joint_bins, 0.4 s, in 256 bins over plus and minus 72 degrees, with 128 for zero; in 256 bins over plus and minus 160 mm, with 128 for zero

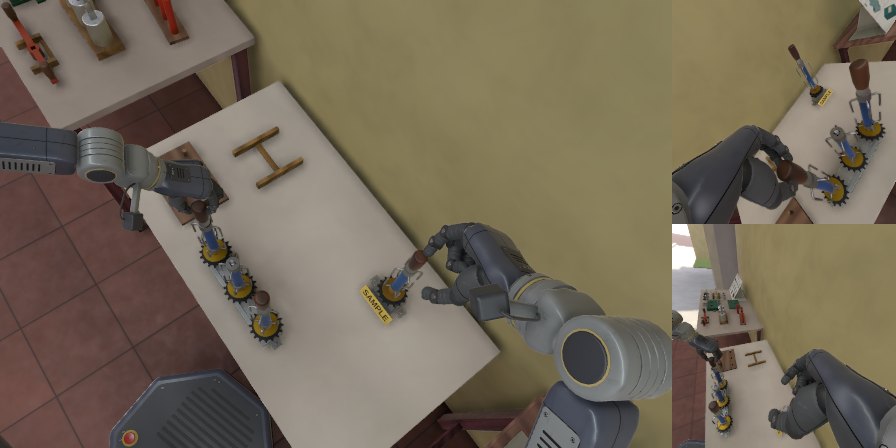R joints 58 79 -50 91 100 -91 12, 476 -211 1391, -21 37 -90, 87 49 0, 24, tips 15 20 124, 15 74 125, 7 43 74, -10 40 66, -22 39 60. L joints 68 76 -119 102 65 -29 5, 444 204 1062, 0 0 -100, -76 64 0, 22, tips 15 -27 125, 24 -65 126, 6 -64 125, -10 -42 56, -22 -41 51. Torso joints 829. Base. Camera 232 -172 1946, 37 15 -92, 59 -80 10

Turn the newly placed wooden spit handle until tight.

128 128 128 128 128 128 128 63 128 128 128 128 128 128 128 128 128 128 128 128 128 128 128 124 126 136 112 189 111 39 19 128 128 128 128 128 128 128 128 128 128 127 128 128 128 128 128 128 128 128
